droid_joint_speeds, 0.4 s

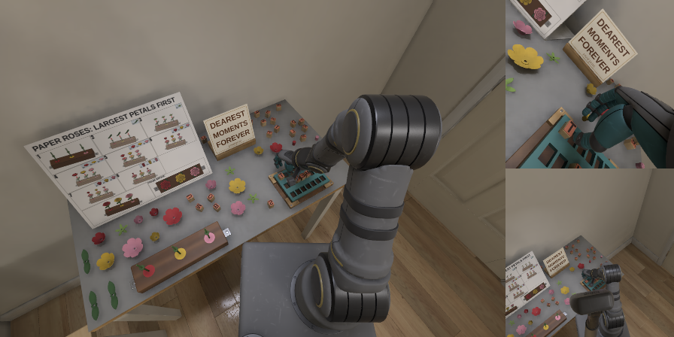R joints 0 25 -2 131 -67 -24 37, 441 62 64, 2 1 -100, 84 55 2, 28, tips 12 20 104, 20 60 106, 5 60 106. Torso joints 579. Base. Head 1 57. Camera 9 160 737, 54 1 -84, 1 -100 0

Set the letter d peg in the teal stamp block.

[0.07, 0.45, 0.00, -0.88, -0.95, 0.13, 0.83, 0.62, 0.000, 0.000, 0.000, 0.000, 0.000, 0.000, 0.000, 0.000, 0.000, 0.000, 0.000, 0.000, 0.000, 0.00, 0.00]
